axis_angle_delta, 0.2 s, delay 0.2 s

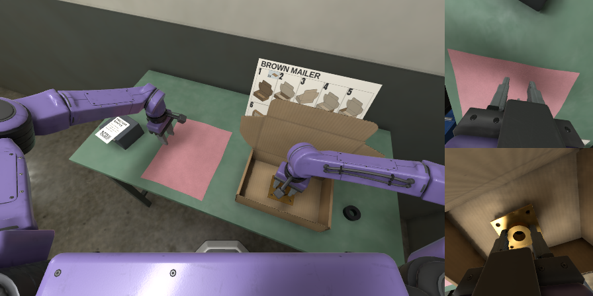R 355 -219 860, -1 0 -100, -53 -85 1, 46. L 561 223 880, 0 0 -100, 93 -36 0, 40. Base. Head 0 58. Camera 120 -1 1514, 52 0 -85, 0 -100 0

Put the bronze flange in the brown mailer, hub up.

right position: -0.1 0.0 -1.3; rotation: -0.03 -1.00 -0.02 0.5; gripper: 6.9
left position: -0.1 0.0 0.0
base: 0.0 0.0 0.0
